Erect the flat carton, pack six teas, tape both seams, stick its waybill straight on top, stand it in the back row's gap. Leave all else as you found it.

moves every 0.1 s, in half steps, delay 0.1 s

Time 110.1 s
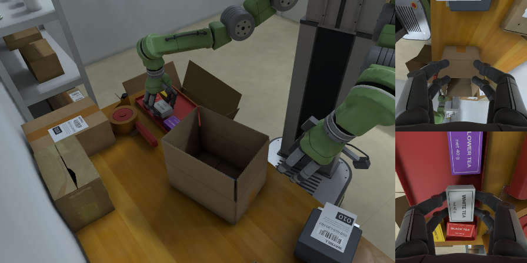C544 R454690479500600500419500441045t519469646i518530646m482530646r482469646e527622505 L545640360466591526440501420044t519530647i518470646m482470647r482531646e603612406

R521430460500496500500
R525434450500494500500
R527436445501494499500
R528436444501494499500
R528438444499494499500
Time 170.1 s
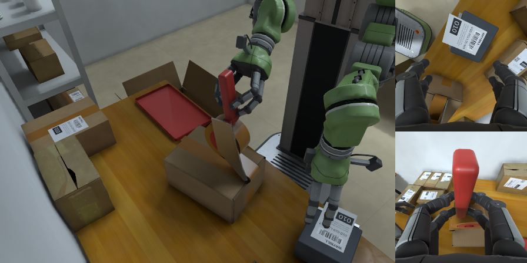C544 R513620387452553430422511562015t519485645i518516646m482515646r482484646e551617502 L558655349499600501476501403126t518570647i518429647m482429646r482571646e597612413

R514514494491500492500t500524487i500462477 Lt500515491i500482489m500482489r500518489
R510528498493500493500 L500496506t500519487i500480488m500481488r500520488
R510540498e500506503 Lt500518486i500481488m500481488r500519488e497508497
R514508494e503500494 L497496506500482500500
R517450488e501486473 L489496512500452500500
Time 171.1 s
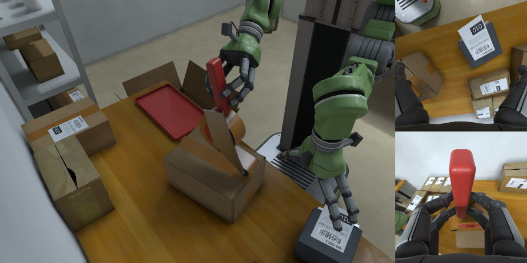C544 R503612391457552426424523561015t519485645i518516646m482515646r482484646e548617502 L554653352500600500544500410126t518601627i518398629m482398629r482602629e595609414

R352516578487500485500 L443498548500420500500
R355520581485502483500 L432502557500420500500
R364528586482502481500 L425506562500418500500
R374536593479502475500 L421506566501416501500
R381544600476502470500 L421504566501418501500
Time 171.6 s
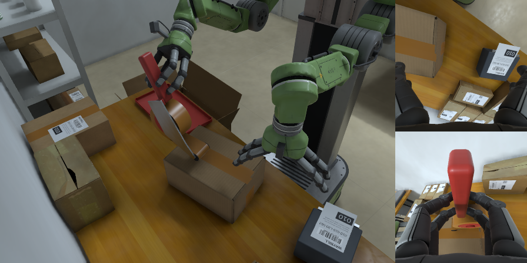C544 R466618412465548420429542556015t519484645i518516646m482515646r482484646e539619512 L537653366500600500593500464126t518601627i518398629m482398629r482602629e590605421

R384550605472502465500 L423506567500418500500
R383554607471502464500 L423512565499420501500
R387556605469502463500 L419518566500418503500e458490521
R394560601469502463500e413496522 L417524568500418503500e451492517
R410572596466500457500e449490513 L417524570501418501500e447498519
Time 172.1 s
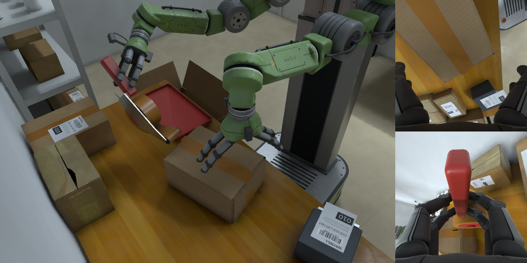C544 R435633439478536409448575542015t518484645i518515646m482515646r482484646e524622518 L515657383500600500593500537126t518601627i518398629m482398629r482602629e580600427

R428584594462500453500 L419522569501418501500
R456574574468500461500i500464479r500539476 L439520553500436503500
R480528536482502481500 L473506526499468501500
hold
hold
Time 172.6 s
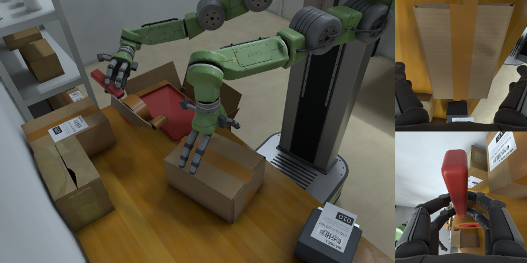C544 R421649457486518403473594521015t518484646i518515645m482515646r482484646e506620524 L499662396501600499562500578126t518601627i518398629m482398629r482602629e569597431

R508494497
L503498500
L499506501
R500496500497500497500 L503538500
R503496500 L510570498
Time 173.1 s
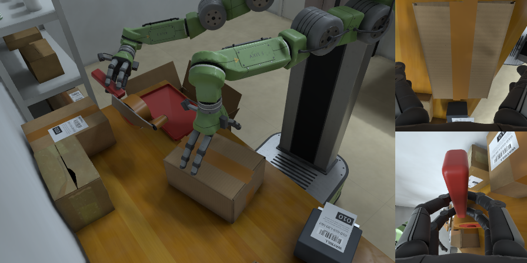C544 R421649456485519403473594522015t518484646i518515645m482515646r482484646e506620524 L499663395500600500562500578126t518601627i518398629m482398629r482602629e569597431

L513572498
L507552498t500497502i500503502m500503502r500497502
L504532498t500491507i500509505m500509505r500490505
L504520501t500488510i500513508m500513508r500487508
L504516501t500495504i500501500m500501500r500499500
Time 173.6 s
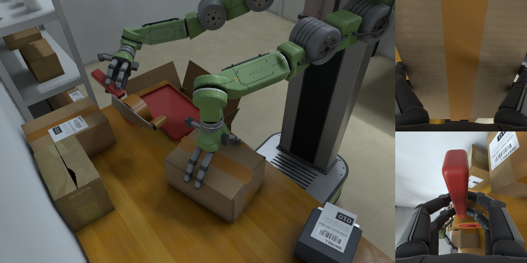C544 R421648456486518403473594522015t518484646i518515645m482515646r482484646e506620524 L500677395500600500562500578126t518598630i518402631m482402631r482599630e569604431

L504520501t500497501i500504503m500504503r500494504
Lt500496502i500505504r500493506
Li500506505m500506505r500493506
L506518503r500492506
Lr500490507
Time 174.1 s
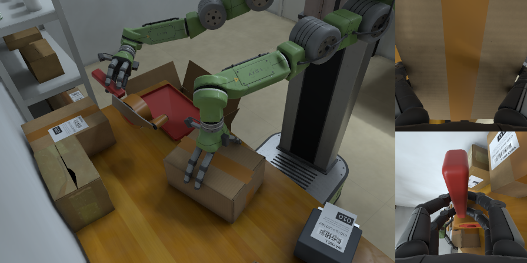C544 R422648456486518403473594522015t518484646i518515645m482515646r482484646e506620524 L500677395500600499562500578126t518598629i518401631m482401631r482602629e568604430

R504500498
R514526497
R525554494
R535566489e507512498 Le504528501
R541560483501500501500
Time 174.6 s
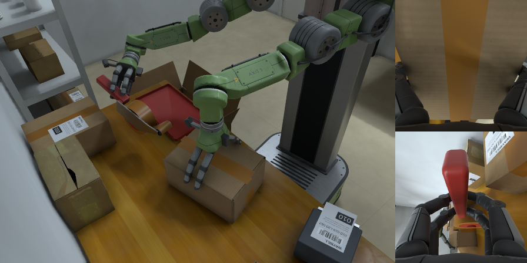C544 R425656456486518403473594521015t518484646i518515645m482515646r482484646e507622524 L500677395500600500562500578126t518598629i518400631m482400631r482601630e568604430

R549546474506500505500
R558532467506500508500
R550512467503500506500
R537498475
R519484485
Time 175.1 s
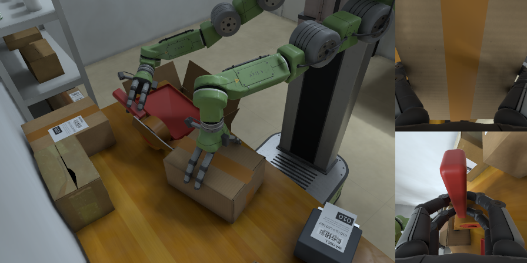C544 R436665449484521404468591526015t518483646i518514645m482516645r482485646e518627522 L500677395500600500562500578126t518598629i518400630m482400630r482601630e568606430

R512480490t500528486i500467482
R507468493i500470484
R504462496
R504456496
R504454496
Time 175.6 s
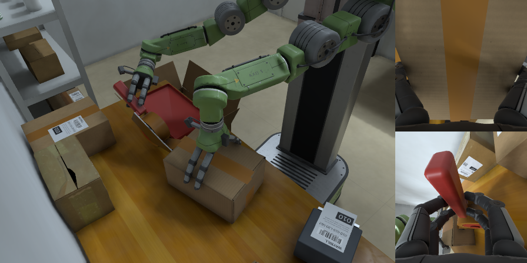C544 R438659448484522404467591526015t517481647i518512644m482515645r482484647e521626522 L500677395500600500562500578126t518598629i518400630m482400631r482601630e568606430

R503450497
R501458499494498492500i500471485m500461476r500539474
R500508500482498478500
R501566499472500463500
R510596493469500460500t501528485i500468483r500540474
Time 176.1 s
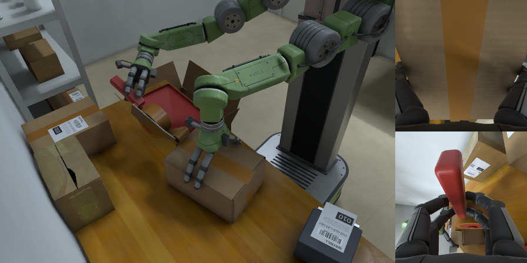C544 R438654448487517402475595520015t518482646i518513645m482515645r482484647e521624522 L500677395500600500562500578126t518598629i518400630m482400630r482600630e568606430

R521590484471500464500
R529570478477500472500
R528544479485500481500
R510506495497498492500i500465479m500462479r500539476 L504516504501500501500
R478464518504498501500
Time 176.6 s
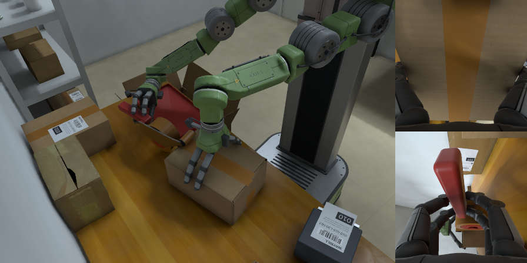C544 R440671446488500401499600500015t518482646i518513645m482515644r482484646e513630520 L500678394500600499563501578126t518598629i518400630m482399630r482600630e569607430

R446436534510500512500
R422422548513500518500
R422428548516500521500
R438442540516502518500
R467464521510502512500m500461477r500539475
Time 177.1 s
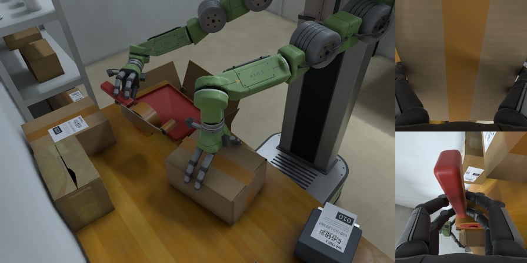C544 R425657455488510401485598512015t518482646i518513645m482515645r482484647e505623523 L500678394500600499563501578126t518598629i518400630m482399630r482600630e569607430

R490484505
R501496499
hold
L503514506500504500500
L504512501500524500500
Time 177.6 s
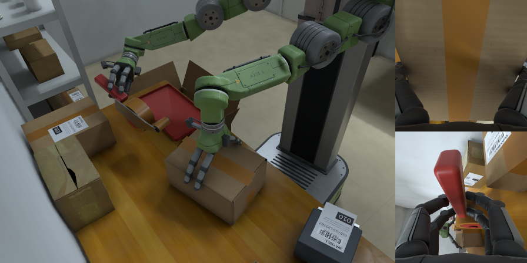C544 R422654457487513402481597515015t518482646i518514645m482515645r482484647e504620524 L500678394500600500563501578126t518598629i518400630m482399630r482600630e569607430

L507508498501550499500
L510508498501570499500
L508508500500582500500
L510508501500592500500t499497502i500509506r500493505
L509508503500600500500
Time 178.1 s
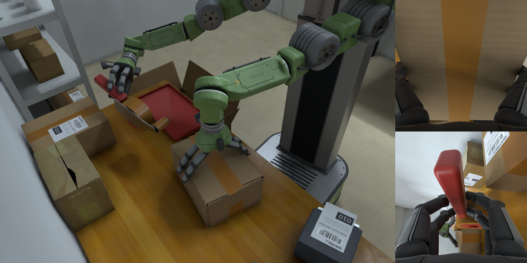C544 R422654457487513402481597515015t518482646i518514645m482515645r482484647e504621524 L500677394499600500593501537126t519597630i518400630m482399630r482600630e569608430

L507508501501606499500
L506508503501612499500
L506508503500614500500
L507508501500616500500
L509508503500618497500
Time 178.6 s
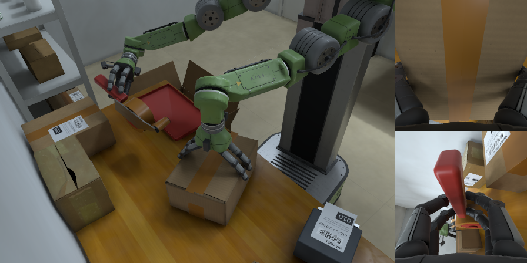C544 R422654457487513402481597515015t518482646i518514645m482515645r482484647e504621524 L500677394499600500585501447126t518597630i518401630m482400630r482600630e569611430

L509508503500618497500
L506508503500616497500
Re499508499 L507508501499614499500e496502499
L507508501499610499500
L509508503499604499500
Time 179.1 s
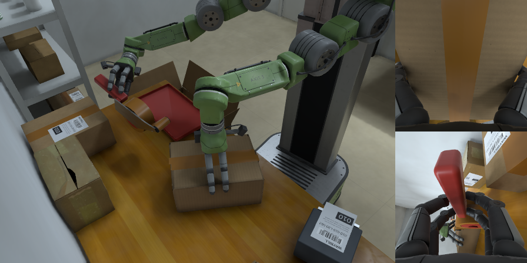C544 R422654457487513402481597515015t518482646i518513645m482515645r482484647e504621524 L500677394499600501500501400126t518597630i518401630m482399630r482600630e569612430

L509508503499596499500
L507508501499588499500
L507512501499578499500
L507516501499564499500
L507516501497540500500
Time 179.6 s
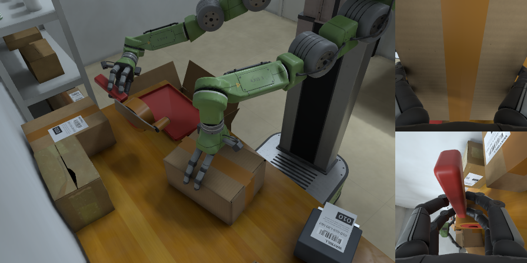C544 R422654457487513402481597515015t518482646i518514645m482515645r482484647e504622524 L500678394500600501432501427126t518597630i518401630m482399630r482600630e569613430

L507516501499520501500
L509516503500510500500
hold
R507500501
R536510514503510503500e501504501 Le504520504
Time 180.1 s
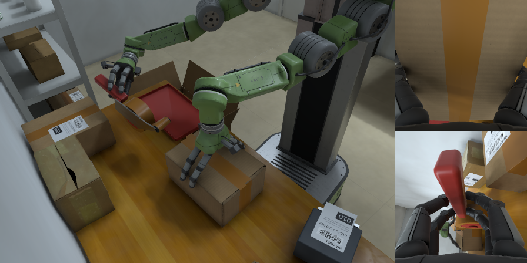C544 R422654457487513402481597515015t518482646i518514645m482515645r482484647e504622524 L500678394500600501425501434126t518597630i518400630m482399630r482600630e569613430

R567520528507520507500 Li500508506m500510507
R586524529509524508500 Lt500496503m500509507
R586522520509522508500i500466479m500461476
R575524493510514510500 Lm500508506
R568530465510504510500
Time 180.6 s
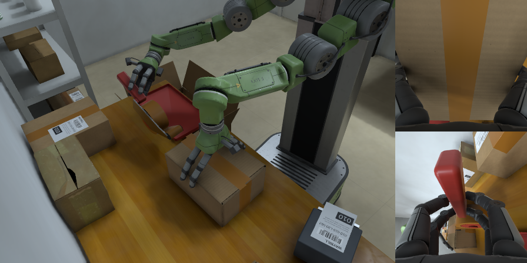C544 R439660463469519407478594527015t518482646i518514645m482515645r482484647e529625526 L500678394500600501425500434126t518597630i518400630m482399630r482600630e568615430

R550516459504500507500
R534502466
R518486481
R511480488i499468481
R507470493i499469483
